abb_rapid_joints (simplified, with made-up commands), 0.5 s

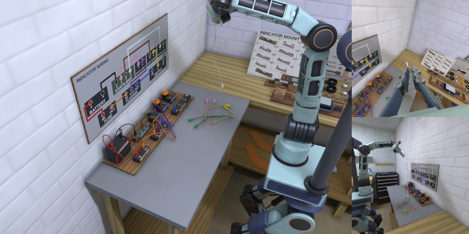R joints 85 11 106 79 112 -102 -130, 440 -179 581, 20 -80 -56, -76 -49 43, 11. Torso joints 340. Base. Camera 147 967 1009, 31 -71 -63, -92 -40 0
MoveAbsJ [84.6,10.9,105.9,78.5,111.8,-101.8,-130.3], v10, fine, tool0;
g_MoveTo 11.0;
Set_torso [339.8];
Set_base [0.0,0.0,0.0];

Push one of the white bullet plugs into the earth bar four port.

MoveAbsJ [78.5,4.7,106.0,83.9,122.4,-97.7,-120.4], v300, fine, tool0;
g_MoveTo 0.0;
Set_base [0.1,0.1,0.0];
